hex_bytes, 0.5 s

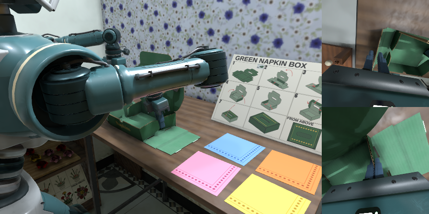R -3 394 815, 19 98 11, 50 1 -87, 2. L -202 282 1001, 1 100 0, 70 -1 -71, 14. Base. Camera 421, 0 37 93, 100 1 0

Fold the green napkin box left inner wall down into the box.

800800800800800800FFF8066BBA267F682F801C35800800800
